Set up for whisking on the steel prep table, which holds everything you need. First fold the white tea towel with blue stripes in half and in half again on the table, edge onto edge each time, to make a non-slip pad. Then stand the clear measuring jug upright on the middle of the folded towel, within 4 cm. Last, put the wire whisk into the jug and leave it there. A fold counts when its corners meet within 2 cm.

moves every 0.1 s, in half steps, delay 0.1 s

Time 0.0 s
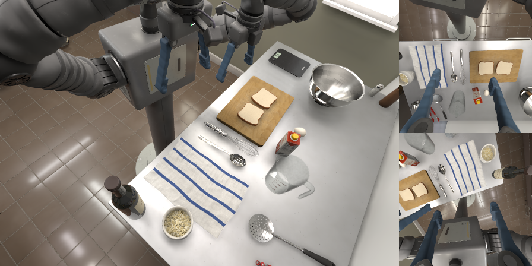C558 R497598343500600500425500434124e424564315 L538624382500600500575500566124e594592434

hold
Re492492509
Re483480527
Re474468543
Re470462554
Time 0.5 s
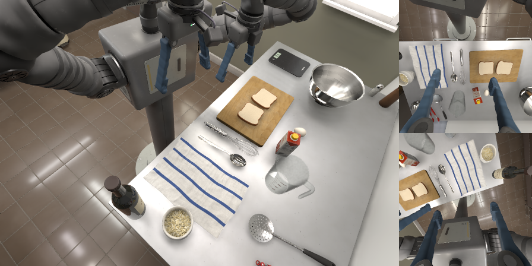C558 R497598343500600500425500434124e422561318 L538624382500600500575500566124e594592434

Re468460560
Re470462561
hold
hold
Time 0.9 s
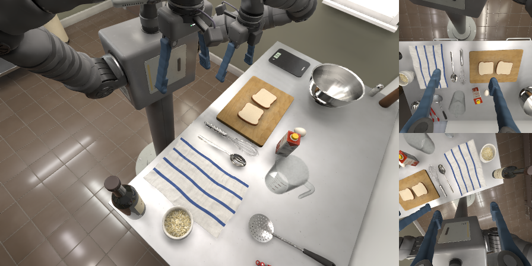C558 R497598343500600500425500434124e418556327 L538624382500600500575500566124e594592434

hold
hold
hold
R502514501500498500495 L503510486500498500495
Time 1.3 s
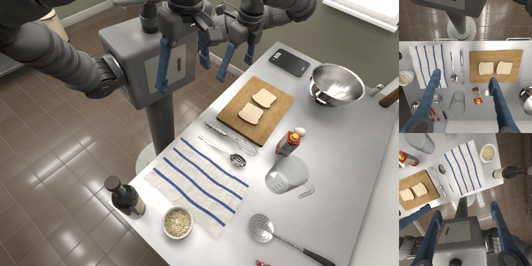C558 R497598343500600500425500434124e418555328 L538624382500600500575500566124e594592434

R503532504500498500484e507520467 L506524469500498500484
R506560506500496500500e515538440 L510544441500496500500
R508582507500494500473e520548428 L516560419500494500473
R509600509500492500500 L518574402500492500500
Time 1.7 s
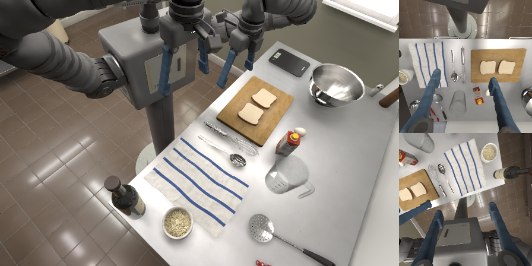C558 R497605344500600500426500433097e419559321 L539629375500600500574500568124e594595429

R510608510500490500489 L520580394500490500462
R509616512501490498500 L519586393498490499500
R509622512501490498490 L520592394498490499460
R509628512501490498500e523542455 L519596396498492499460
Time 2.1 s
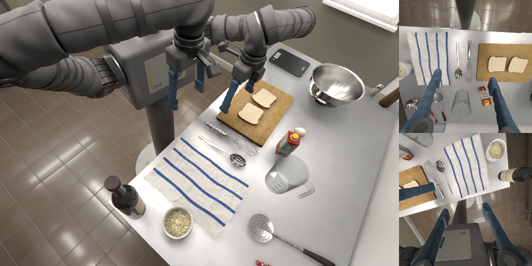C558 R499623345500600499430499429076e423566312 L542642358500600501570500572098e594602419

R509632512500490500491e528542458 L519600401498492499469
R508636511502492501500e533542461 L517602404498492499500
R508640511503492499491 L517604409498492499491
R507640508501492498500 L517604413498492499500e489568446
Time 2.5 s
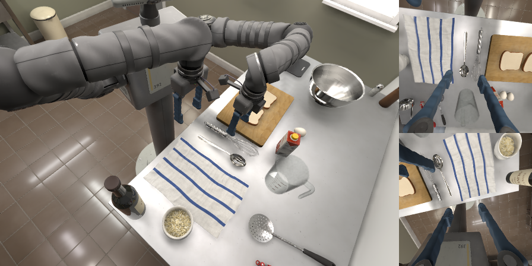C558 R500644347499600500433499426058e428573306 L545658343500600501567499575058e592610409

R507640508501492498493 L515604417497492501492
R507640508 L516604419
R506640510501494498492 L515604424498494499492
R506640510501494498500e559556473 L515604424498494499500
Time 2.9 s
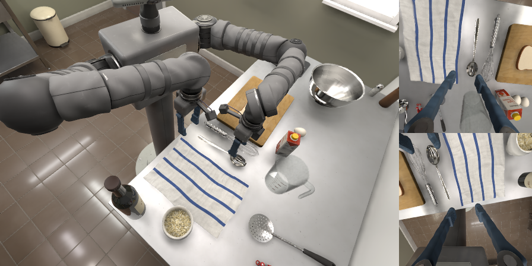C558 R501667348500600500436499423043e436581300 L547674330499600501564500577042e590621401

R506640510501492498493 L514604425498494499494
R505632507 L512600429498494499500
R505622507500494500500 L511590435497494498500
R503596506 L511570449
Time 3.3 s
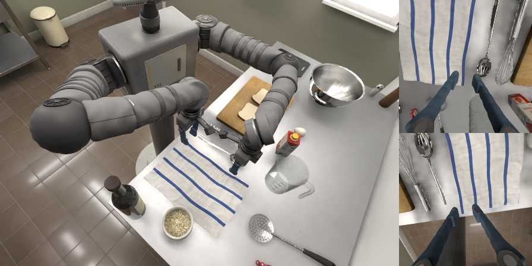C558 R502688349500600500439500421036e446591297 L549690319500600501561499579036e585629393

R503568506500496500500 L507550463e484538480
R503540504 L505530480498498499500
L501514489498498499497
L502506497500498500497
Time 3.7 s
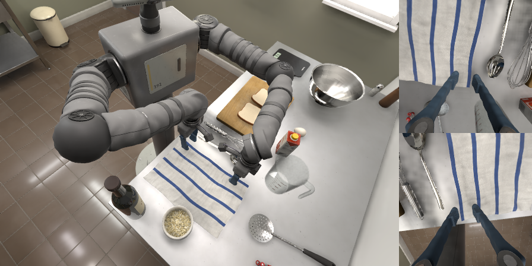C558 R503697350499600500440499420036e451595296 L550697314500600500560500580036e583634391

L500502500500500500497
hold
hold
hold
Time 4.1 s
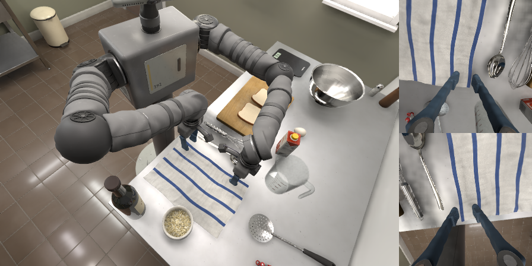C558 R503697350500600500440500420036e451596296 L550697314500600500560500580033e583634391

hold
R498518499499500497500 L499518497
R497536498497500496500 L500536496
R497552498496500495500 L498554495
R497558498496500495500 L499560497
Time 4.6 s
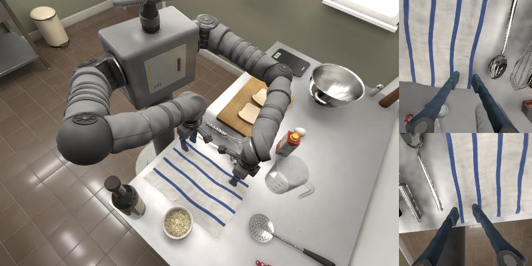C558 R502701350501600499440500420036e452598295 L551701314500600500560500580033e583637390

R498556499 L498558499
R498548499 L499548497
R498534499 L501532498
L500518500
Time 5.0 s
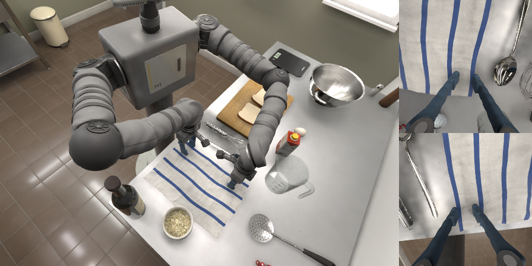C558 R502708350502600498440500420035e455602295 L550709313500600500560500580033e582641390

R500512500501500498497
hold
R500512500500500500500
R500512500500500500508
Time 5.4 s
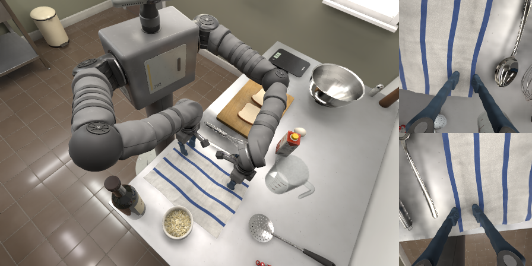C558 R502709350503600498440500420034e455602294 L550709313501600500560500580033e582641390

hold
hold
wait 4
R496510495500500500490 L497510496500500500490
R493510492500500500490 L495510493500500500490
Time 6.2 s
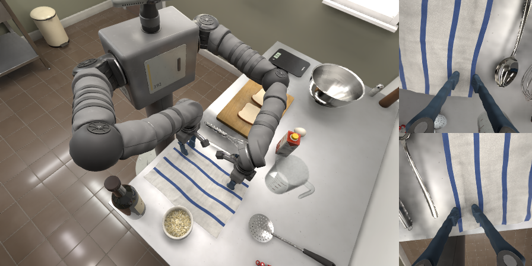C558 R502709350503600498440500420033e455602294 L550709313501600500560500580033e582641390

R491510488500500500490 L492508489500500500490
R490508485 L492508489500500500490
R489506487500500500490 L492506489500500500490
R489506487500500500490 L492504489500500500490
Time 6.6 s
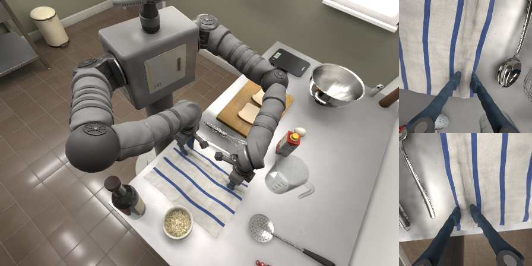C558 R501709348503600498440500420023e453602294 L549709312501600500560500580023e581641389

R492506489500500500490 L493504492500500500490
R495506493 L496504495500500500491
L499502497499500502494
R498504499500500500494 L500502500499500502494
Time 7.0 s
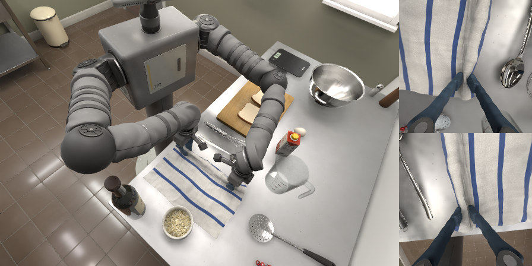C558 R500709347503600498440500420012e451602293 L548709311501600500560500580013e580641388

R498504499500500500494 L500502500500500500494
R498504499500500500494
L500502500500500500495
R500502500500500500495
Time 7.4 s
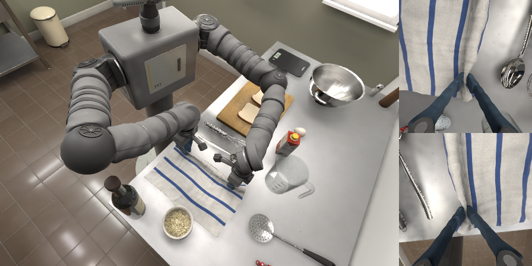C558 R500709347503600498440500420003e451602293 L548709311500600500560500580003e580641388

hold
hold
L501500498
R497498498 L499496497
R491484488497500501500 L492482489499500502500
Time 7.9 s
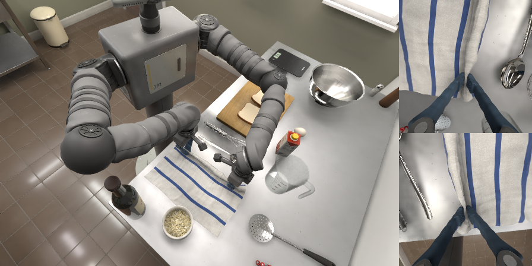C558 R500709347503600498440500420002e451602293 L548709311500600500560500580002e580641388

R483466477495500504500 L485464478
R476444466493500505500 L476444466496500503500
R471428458492500507500 L467428456494500503500e472470473
R466420451492500507500 L463420452493500505500
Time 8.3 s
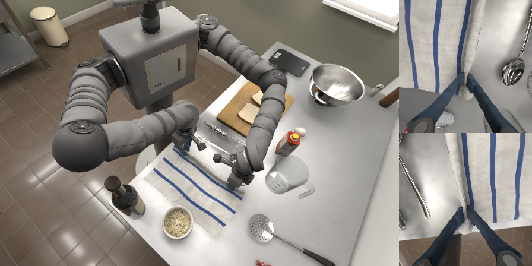C558 R498704343502600495440497420002e445596293 L546704307499600499560502580002e577638385

R464416450492500507500 L462416449493500505500
R463418447491500509500 L460416448492500507500
R461428446491500509500 L459426447492500507500
R459464443490500510500e447466514 L456464443492500507500
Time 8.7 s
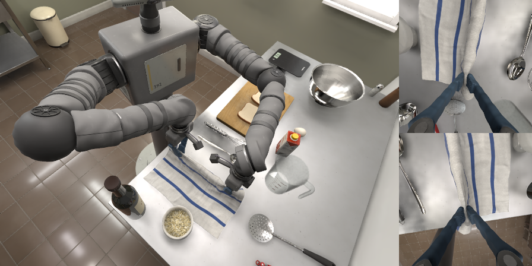C558 R492691335498600491440492420002e432588295 L540690299496600495560507580002e572631380

R455504441490500510500 L454506440492500507500
R456542439489500508500 L456546439493500505500
R459566443489500508500 L459566443491500504500
R460578445490500506500e497540477 L461578443491500504500
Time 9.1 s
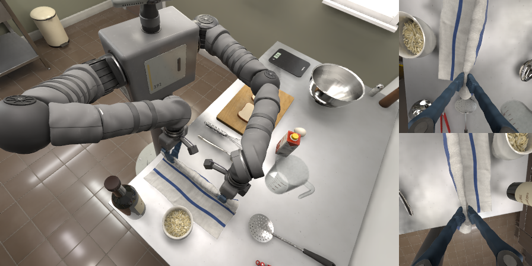C558 R485691326494599486441485421002e427588295 L533691290493599491559512580002e563634374

R462578449492500507500e494558469 L463580447491500504500
R468570455493500505500e487568465 L466572454
R472556464493500505519e485566469 L472556464494500503519
R483536477 L485536478
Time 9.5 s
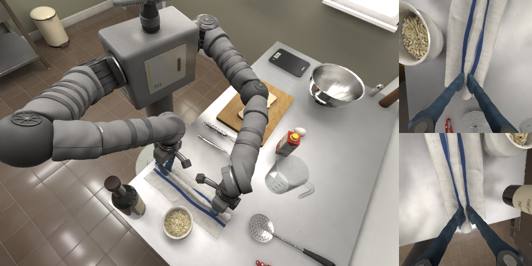C558 R480703318490598482441479422002e426597290 L527703282490599487559516579002e556642370

R493518492497500501540 L495518493497500501540
R504506505 L504506505
R510500515 L510502515
R514498519 L514500519
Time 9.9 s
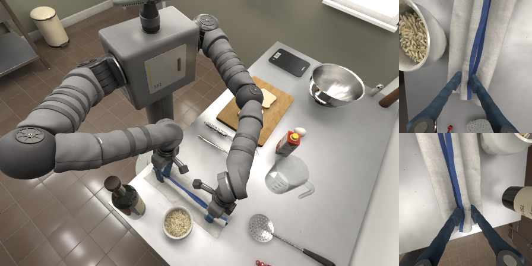C558 R479706316490597480442478422042e426600289 L526706281490599486559517579042e556643370

R514498519 L514500519
R510498515
L505500507
hold
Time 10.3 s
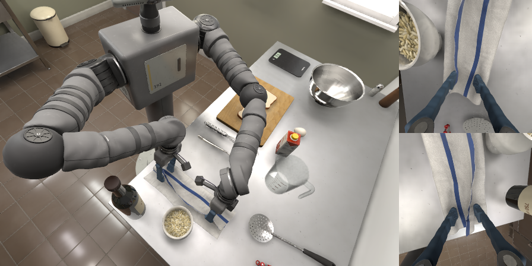C558 R481706319489597480442478422042e430600289 L528706283490598486559517579042e560644372

hold
hold
R499500497499500502500 L499496497
R486496483493500505500 L492482486
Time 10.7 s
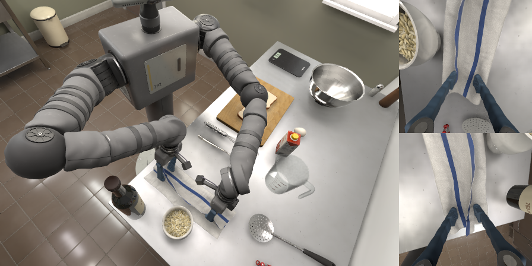C558 R481706319489597480442478422042e430600289 L528706283490598486559517579042e560644372

R473490466488500509497 L482464471500498500500
R458488456481500513500 L478436462500496500500
R449488453481500514496e488484505 L477420459502492501500
R446482458481500514500e478494502 L485430469503480504500
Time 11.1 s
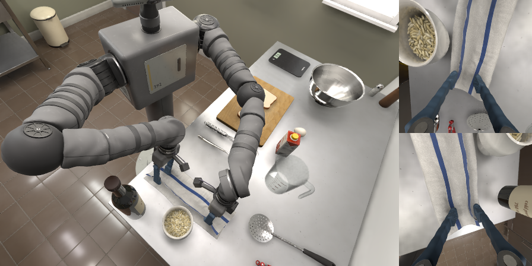C558 R476704314484595473443469424038e429597290 L525698278490599486558517580042e553638368

R446470465483500514500e466498499 L493454480504466505500
R460436477488502509500e451478509 L501474489503456506500
R476402486494506503500 L505486496503452506500
R485374498500518496500 L511490497503450506500
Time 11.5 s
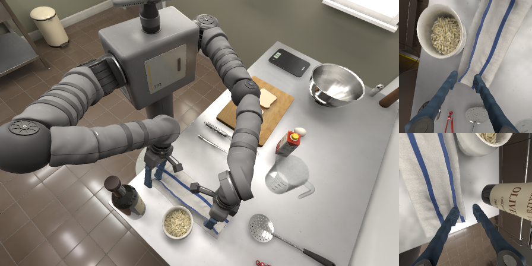C558 R469696309479592466444460427038e422594291 L525692276490599486540517590042e549634366

R490362506504528489500 L513492498505450507500e500506500
R490356510508536486500 L513494498505450507500
R490354513509538484500 L512496500505452507500
R491354511509540484500 L512498500505452507500
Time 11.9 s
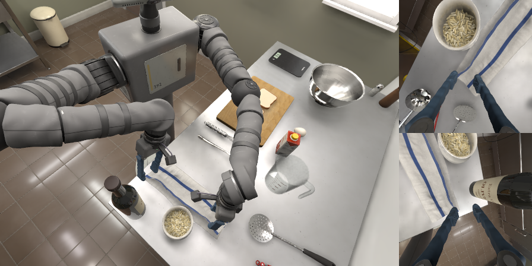C558 R467674310481594472430467436038e407586297 L527691276489598486513515598042e549635366

R491354509509540484500 L513500498506450506497
R489354503507540483500 L513504498506450506500
R486352497507540483500e438486532 L513504498505450507500
R485352489509540484500 L512506500505450507500
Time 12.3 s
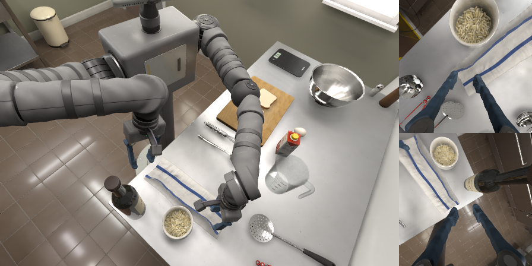C558 R465651311485597480416476452038e394582304 L529691275490599486486512598041e549635366

R485354482509540484500e456490526 L513506498505450507500
R483356477509540484500 L513508498505450507500
R482358471509540484500 L513510498506452506500
R480358466509540484500 L513512498506452506500
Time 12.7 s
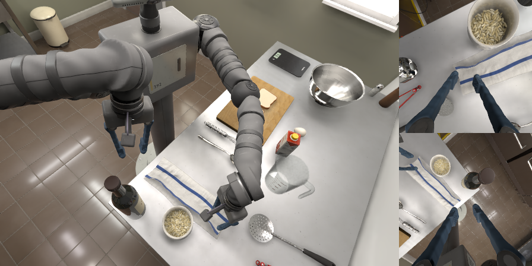C558 R463628307490599487406487470038e388580308 L531692275489598486460509591039e549636366

R480360461507540483500 L513514498505450507500
R481364460506538485500 L513514498505450507500
R483374461505536487500 L514514499505450507500
R486396467504530489500 L512514500504454505500
